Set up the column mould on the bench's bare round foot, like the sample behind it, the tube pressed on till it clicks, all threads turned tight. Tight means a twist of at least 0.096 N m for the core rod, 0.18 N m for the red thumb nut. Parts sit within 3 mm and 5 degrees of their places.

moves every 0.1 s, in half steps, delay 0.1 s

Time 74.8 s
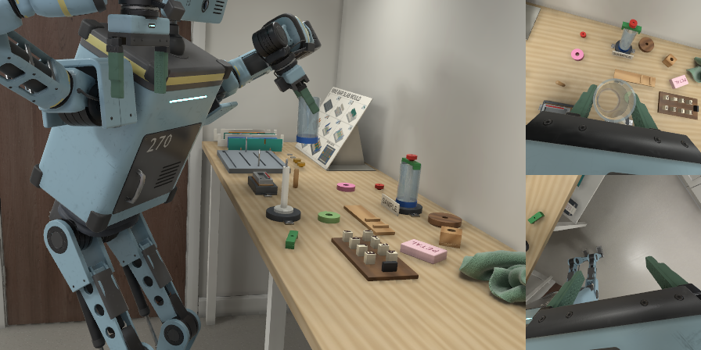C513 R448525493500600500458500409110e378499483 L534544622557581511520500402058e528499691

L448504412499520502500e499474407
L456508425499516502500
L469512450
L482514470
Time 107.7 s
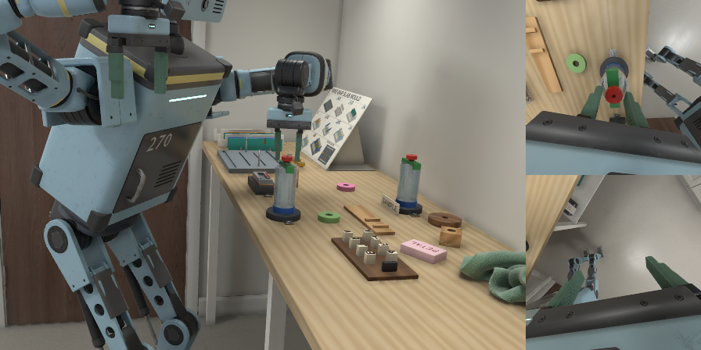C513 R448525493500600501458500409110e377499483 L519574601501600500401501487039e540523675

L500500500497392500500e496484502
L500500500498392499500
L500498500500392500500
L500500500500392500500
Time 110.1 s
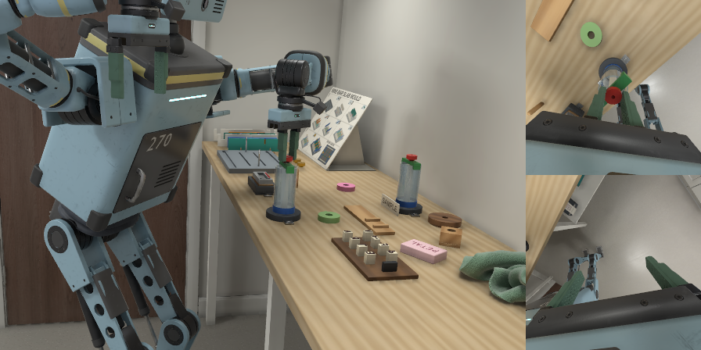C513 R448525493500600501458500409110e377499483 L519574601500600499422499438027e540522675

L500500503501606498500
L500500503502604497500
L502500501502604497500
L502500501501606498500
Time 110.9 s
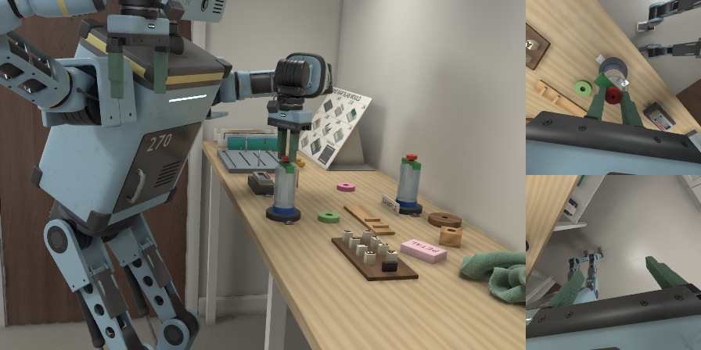C513 R448525493500600501458501409110e377499483 L519574601499600500437500578027e541527675

L504500501501604498500
L504500501500604497500
L503500500500604497500e500502497
L503500500501604498500
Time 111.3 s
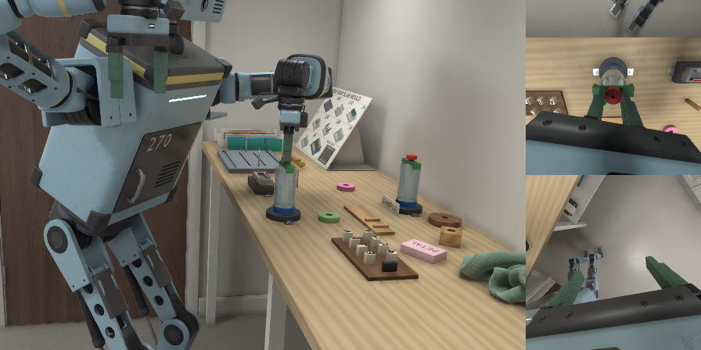C513 R448525493500600501458500409110e377499483 L519574601499600500520500598027e541530674

L503500500501604498500
L503500500500604497500
L503500500500606497500
L503500500501606498500e501504498
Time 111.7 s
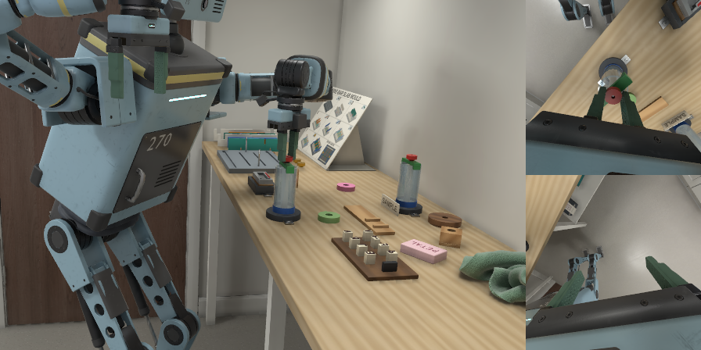C513 R448525493500600501458500409110e377499483 L519574601500600500583500556027e541532674

L501500498501604498500
L501500498500596497500
L501500498500562500500
hold
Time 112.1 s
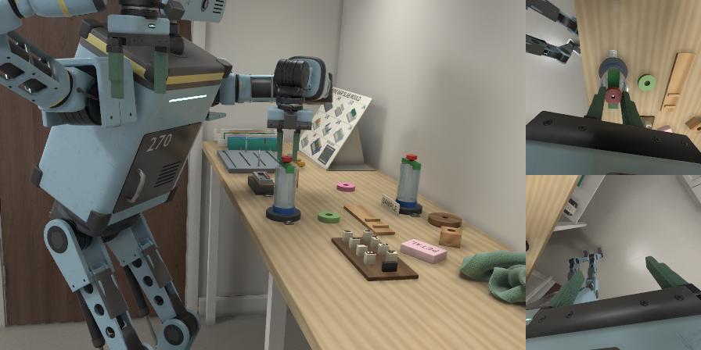C513 R448525493500600501458500409110e377499483 L519574601500600500600500493027e541533673

L501500498
hold
L501500498498492499512
L501500498500454497500
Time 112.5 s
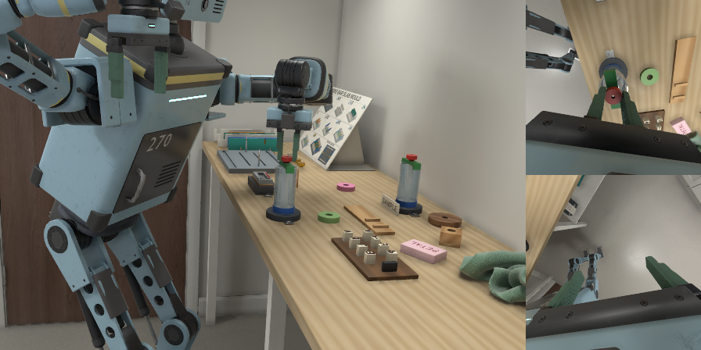C513 R448525493500600501458500409110e377499483 L519574601500600500599500483027e541534673

L501500498500412500500e499486502
L500500500500392500500
L500500500498388499500
L499500502498388499500
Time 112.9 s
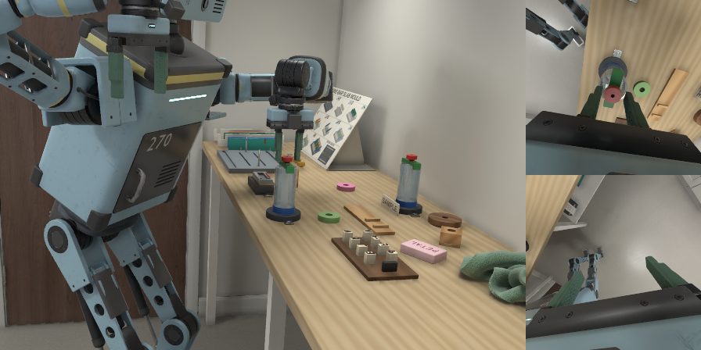C513 R448525493500600501458500409110e377499483 L519574601500600500593500536039e541532673

L500500500500388500500e499484504
L500500500499388502500
L500500500498388499500
L499500502498388499500
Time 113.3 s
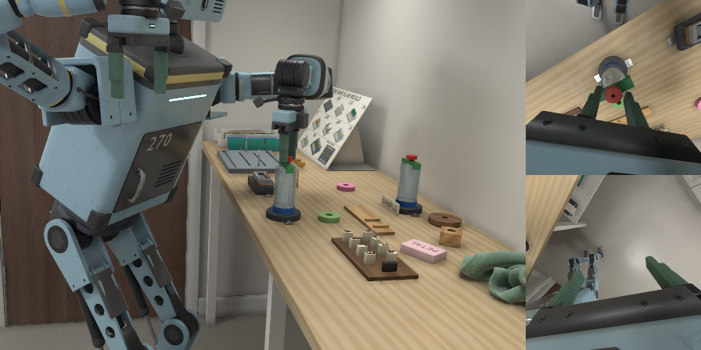C513 R448525493500600501458500409110e377499483 L519574601500600500536500593039e541529674

L500500500500388500500
L500500500499386502500e499488502
L500500500497386500500
L500498500498388499500
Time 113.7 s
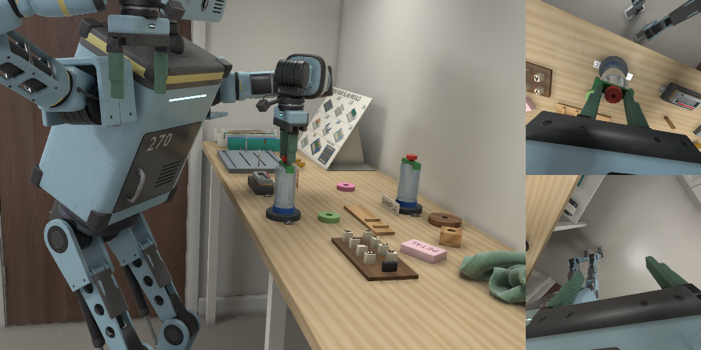C513 R449525493500600501458500409110e378500483 L519574601500600500445500584039e541527675

L500498500500390500500e497484500
L500500500500388500500
L500500500498388499500
L500502500498388499500
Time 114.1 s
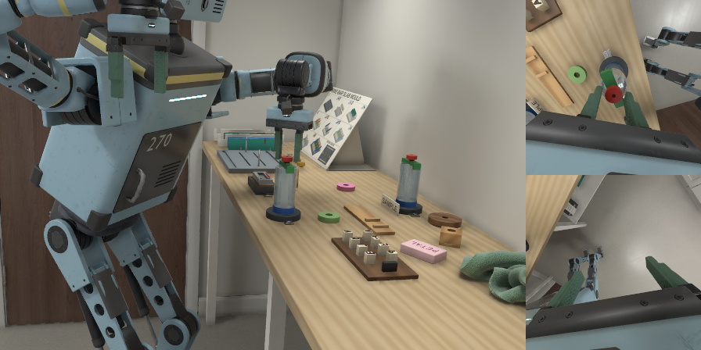C513 R448525493500600500458500409110e377499483 L519574601500600500404500527039e540524675

L500500500500388500500e497482500
L500500500499388502500
L498500499498388499500
L500500500500388500500
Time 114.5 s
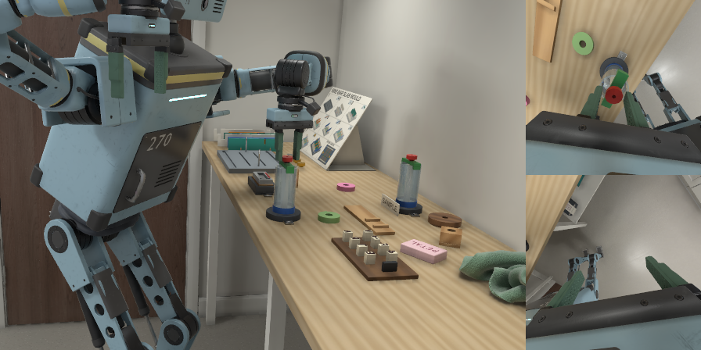C513 R448525493500600501458500409110e377499483 L519574601500600500421500438039e540521675

L500498500500388500500e497484500
L500500500498388499500
L500500500498388499500
L500500500500388500500e497482500
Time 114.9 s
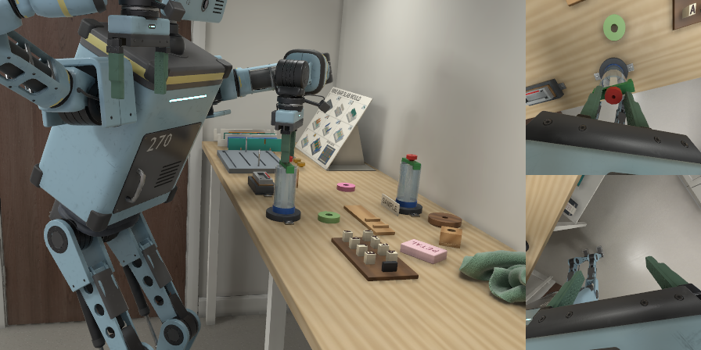C513 R448525493500600501458500409110e377499483 L519574601501600500493500400039e539518675

L500500500499388502500
L500500500498388499500
L500500500500394500483
L500500500500432500500
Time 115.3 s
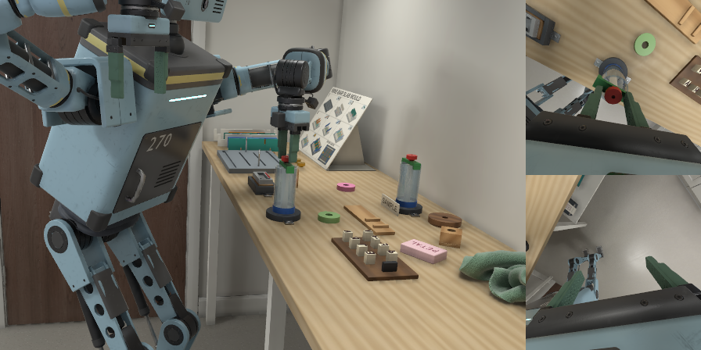C513 R448525493500600501458500409110e377499483 L519574601500600500561500421039e538516675

L500500500500482500500
L500500500500538500500e500500503
L501500498500582500500
L500500500500602500492
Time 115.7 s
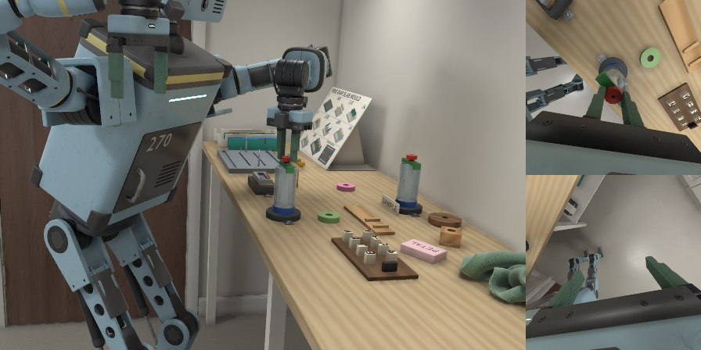C513 R448525493500600501458500409110e377499483 L519574601500600500574500433029e538515675

L500500500500604500500
L500500500502604501500e502510494
L500500500503604500500
L500500500501606498500
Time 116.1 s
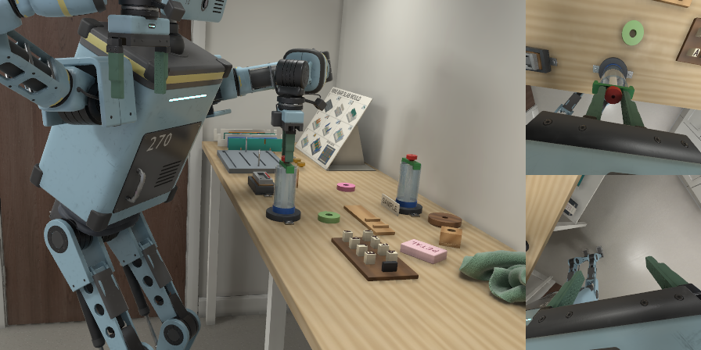C513 R448525493500600501458500409110e377499483 L519574601500600500507500400029e539518675

L502500501503606500500
L502500501503604500500e502510497
L500500500503604500500
L502500501503604500500
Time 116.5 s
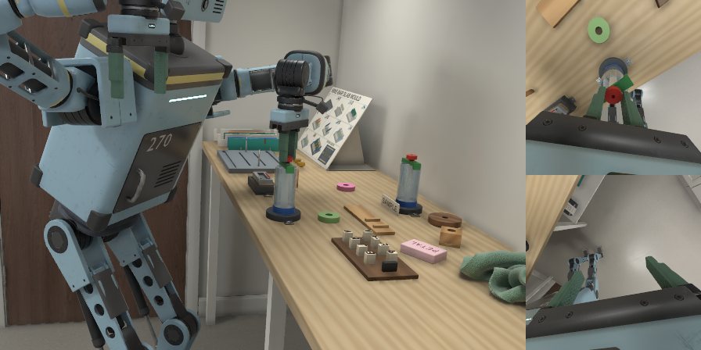C513 R448525493500600501458500409110e377499483 L519574601500600499435500424029e540521675

L502500501501604498500e501508498
L502500501501604498500
L502500501501606498500
L502500501501606498500
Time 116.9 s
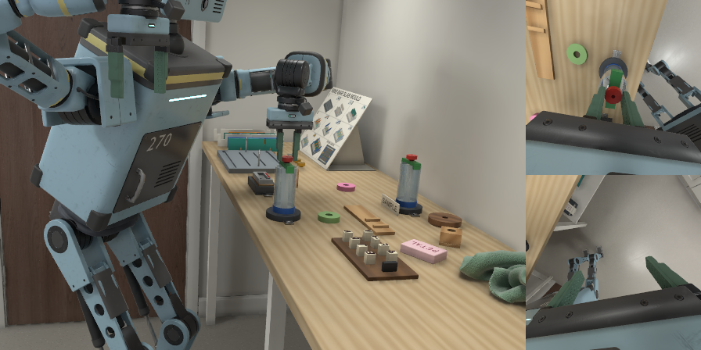C513 R448525493500600501458500409110e377499483 L519574601500600499400500501029e540525675

L502500501501606498500e501506496
L502500501501604498500
L502500501501604498500
L502500501501606498500
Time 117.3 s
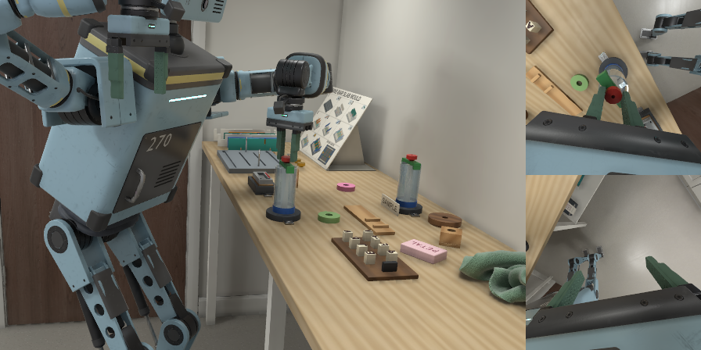C513 R448525493500600501458501409110e377499483 L519574601500600500423500564029e541526675

L502500501501606498500e501504498
L502500501501604498500
L503500500501604498500
L503500500501604498500
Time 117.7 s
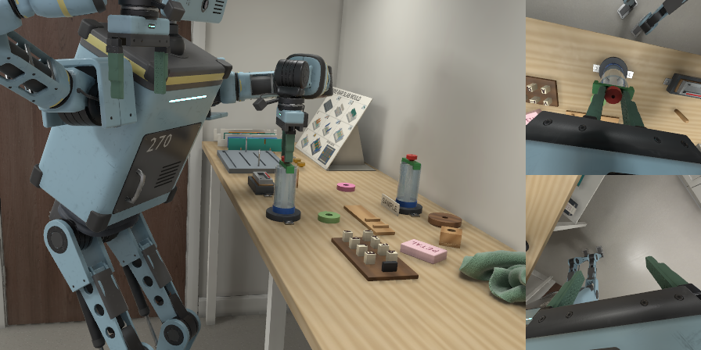C513 R448525493500600501458501409110e378500483 L519574601500600500491500600029e541528674

L503500500500604500500e500506500
L503500500501604498500
L503500500501606498500
L503500500501604498500
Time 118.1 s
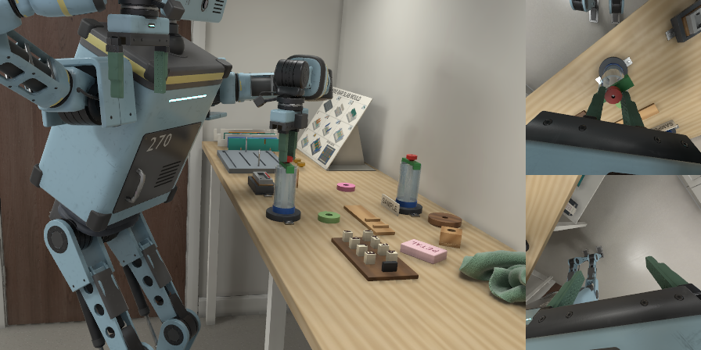C513 R448525493500600500458500409110e377499483 L519574601500600500563500577029e541531674

L503500500501604498500e501506498
L503500500501606498500
L501500498501598498500
L501500498501562498500
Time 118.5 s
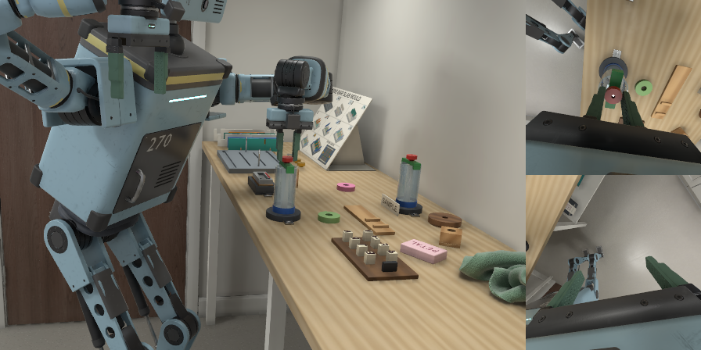C513 R448525493500600501458500409110e378499483 L519574601500600499599500510029e541533674

hold
hold
hold
L501500498501454498510e500488503
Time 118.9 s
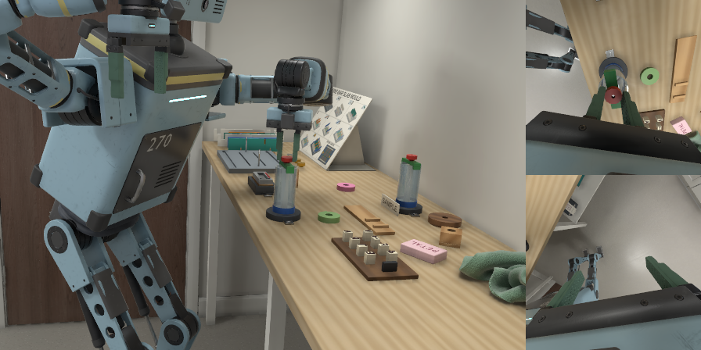C513 R448525493500600501458500409110e377499483 L519574601500600500599500483029e541534673

L501500498501408498500
L501500498498388499500
L500500500498386499500
L499500502500388500500e499486504
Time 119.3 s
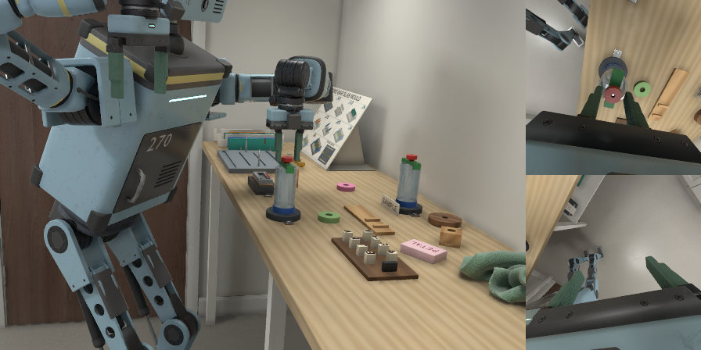C513 R448525493500600501458500409110e377499483 L519574601500600500589500545039e541532673

L499500502500388500500
L500500500500388500500
L500500500498388499500
L500500500498388499500e499488504
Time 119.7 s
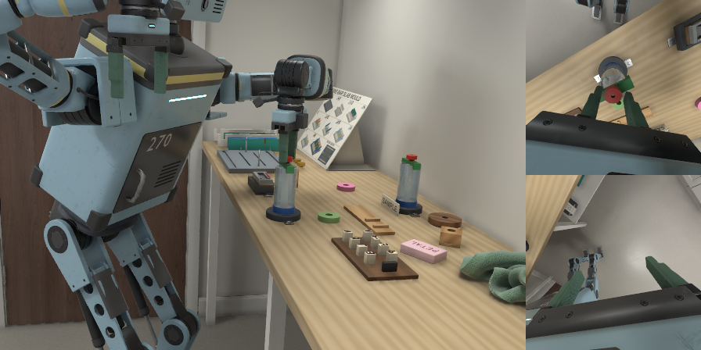C513 R448525493500600501458500409110e377499483 L519574601500600500526500597039e541530674

L500500500497388500500
L500500500499388502500
L500500500500388500500e499486502
L500500500500388500500
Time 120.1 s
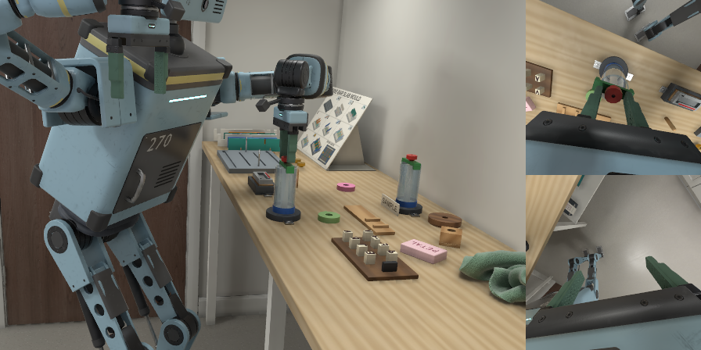C513 R448525493500600501458500409110e377499483 L519574601500600500455500589039e541528674

L500500500498388499500
L500500500498388499500e498486503
L500500500500388500500
L500500500500388500500
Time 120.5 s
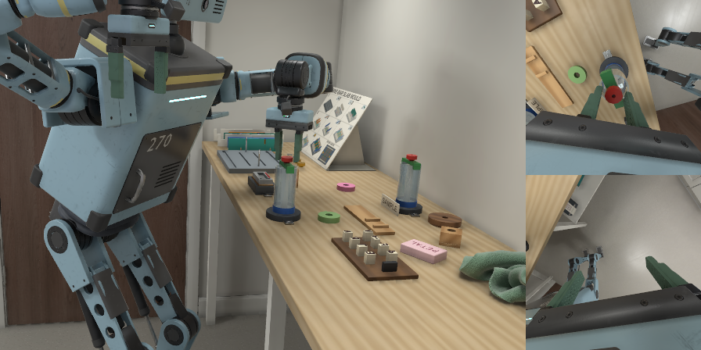C513 R448525493500600501458500409110e377499483 L519574601501600500404501527039e540525675

L500502500500388500500e499488504
L500500500498388499500
L500498500498390499500
L500498500498388499500e496482502
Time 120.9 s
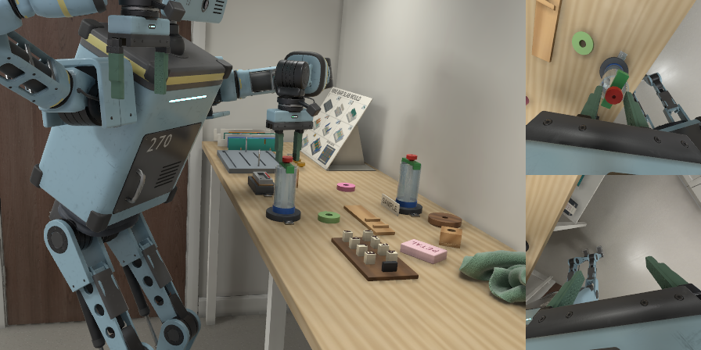C513 R448525493500600501458500409110e378500483 L519574601500600500421501438039e540522675

L500500500500386500500
L500500500500388500500
L500502500497388500500
L500500500498388499500e498482503
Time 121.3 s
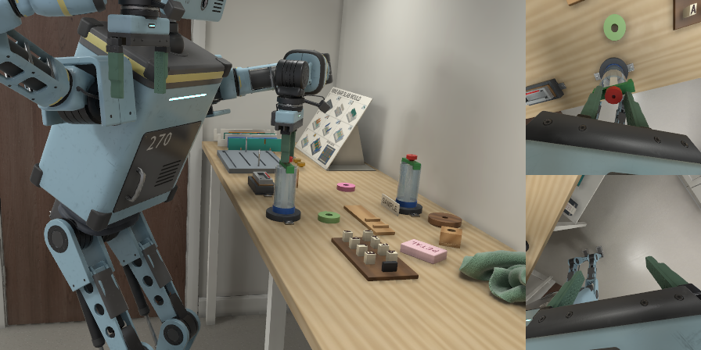C513 R448525493500600501458500409110e377499483 L519574601500600501483501401039e539519675

L500500500500388500500
L500498500500388500500
L501498498498396499483
L500500500500434500500
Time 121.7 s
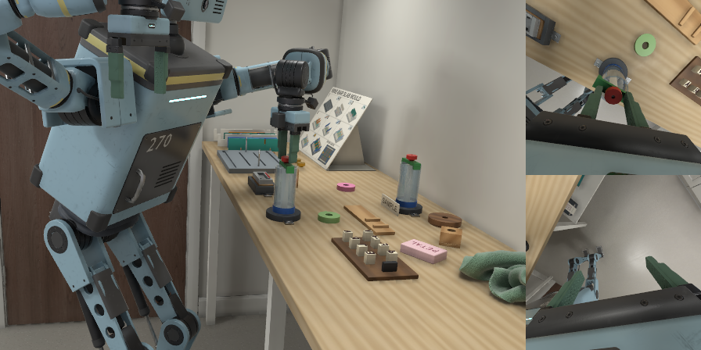C513 R448525493500600501458500409110e377499483 L519574601500600500562500421039e539516675

L500502500500482500500
L500502500500538500500e500500503
L500502500500582500500
L500502500502602501492
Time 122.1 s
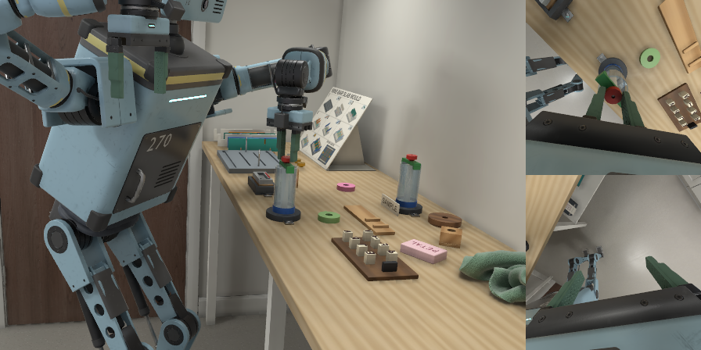C513 R448525493500600501458500409110e377499483 L519574601501600500568499427029e538516676

L500502500502606501500
L500502500502604501500
L500502500502606501500e503510500
L500502500503606500500
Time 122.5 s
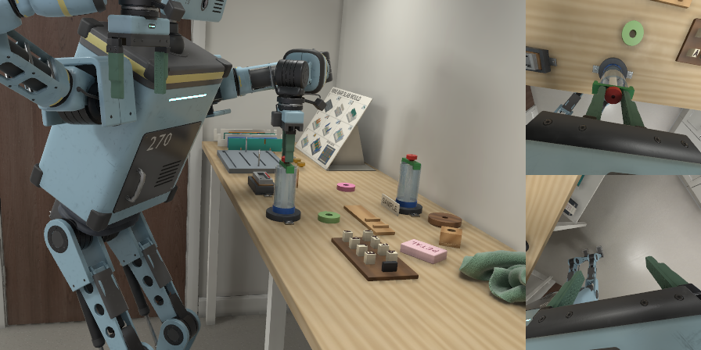C513 R448525493500600501458500409110e377499483 L519574601501600499507499400029e539519675

L499502502503604500500
L499502502503604500500
L500502503503606500500e502512497
L502502501503604500500
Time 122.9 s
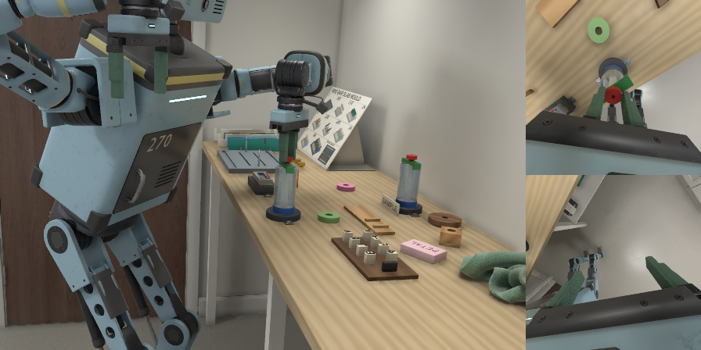C513 R448525493500600501458500409110e377499483 L519574601500600499435499424029e540522675

L502502501503604500500
L500502503501606498500e501510496
L502502501501606498500
L502502501502604497500
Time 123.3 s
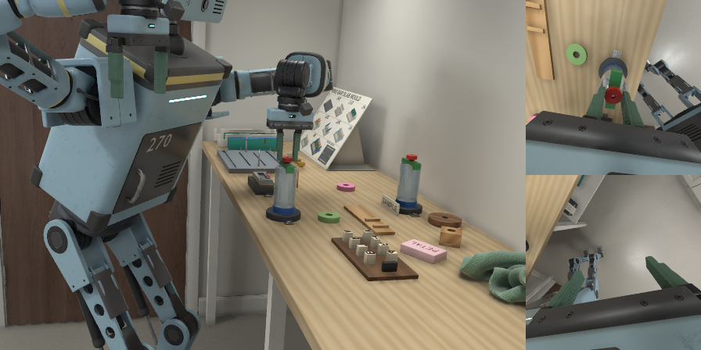C513 R448525493500600501458500409110e377499483 L519574601499600499400499492029e540524675

L502502501502604497500e502508497
L502502501501604498500
L502502501501606498500
L502502501501606498500e501508498
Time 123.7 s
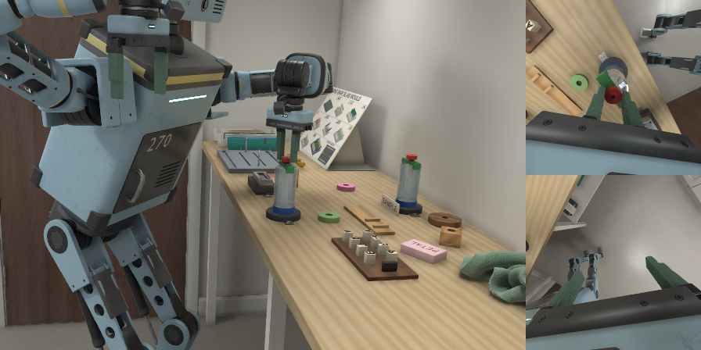C513 R448525493500600501458501409110e378499483 L519574601500600500423500564029e541527674

L503502502501604498500
L503502500500604500500
L503502500500604500500e501510498
L503502500500606500500
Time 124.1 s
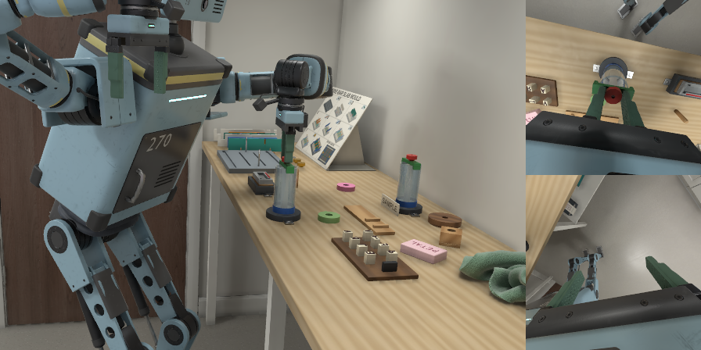C513 R448525493500600501458500409110e377499483 L519574601500600500500500600029e541529674

L503502500501604498500
L503502500501604498500e502508501
L503502500500604500500
L503502500501604498500
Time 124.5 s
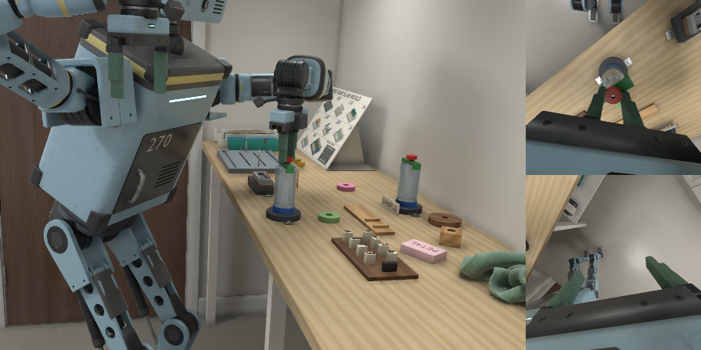C513 R448525493500600501458500409110e378499483 L519574601500600500570500571029e541531674

L503502500501606498500e500506497
L503502500501604498500
L501502498501598498500
L501502498501562498500
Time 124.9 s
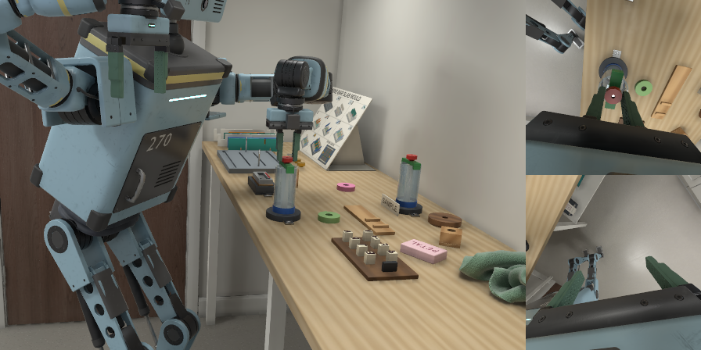C513 R448525493500600500458500409110e377499483 L519574601500600500599500511029e541533674

L501500498501522498500
hold
hold
L501500498500456500510
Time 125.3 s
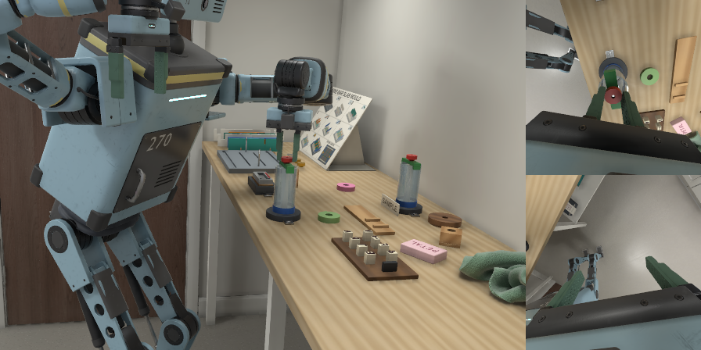C513 R448525493500600501458500409110e377499483 L519574601500600500599500483029e541534673

L501500498498412499500e499486502
L501502498500394497500
L501502498500392500500
L503502500498392499500
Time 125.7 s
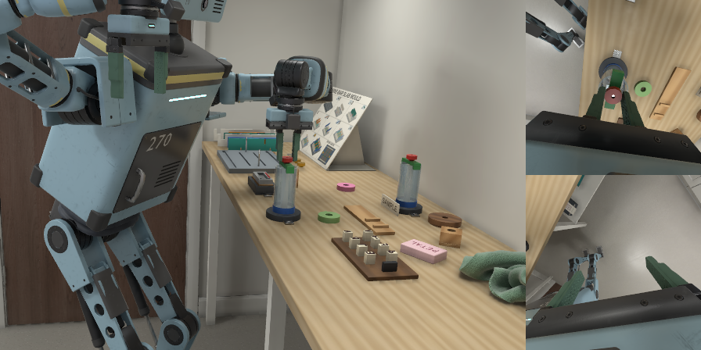C513 R448525493500600501458500409110e377499483 L519574601500600500591500542031e541532673

L503500500500392497500e499484502
L500498500500394500500
L498498499500394500500
L500500500498394499500
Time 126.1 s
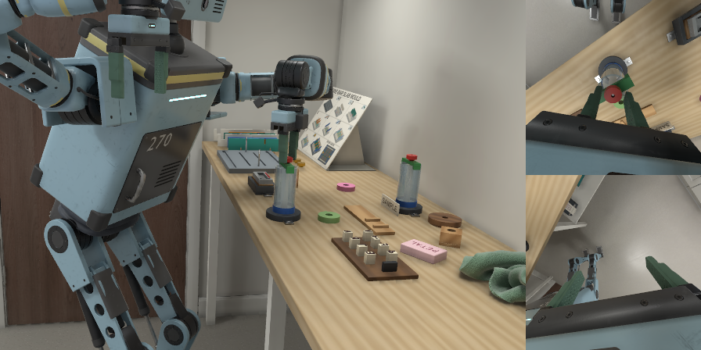C513 R448525493500600501458500409110e377499483 L519574601500600500543500590039e541530674

L500500500498394499500
L500500500499394502500e499488504
L500500500499394502500
L500500500498394499500
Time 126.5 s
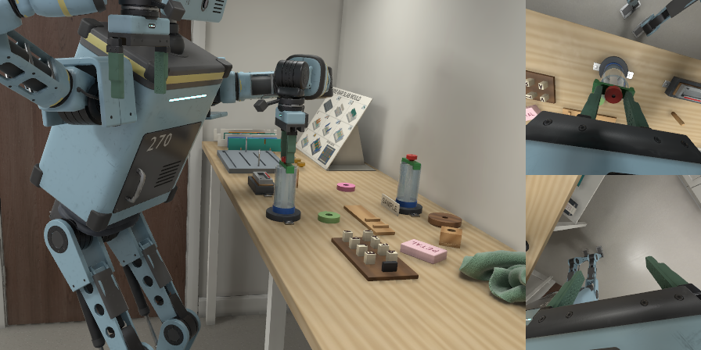C513 R448525493500600501458500409110e377499483 L519574601500600500466500594039e541528674

L500500500498394499500
L500500500500396500500e499488502
L500500500500396500500
L500500500500394500500
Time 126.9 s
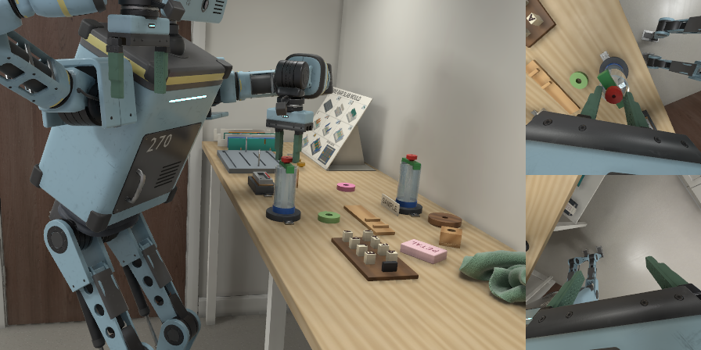C513 R448525493500600501458500409110e378500483 L519574601500600500409500542039e541526675

L500500500500394500500e498484503
L500500500498394499500
L500500500498394499500
L499502502500394500500
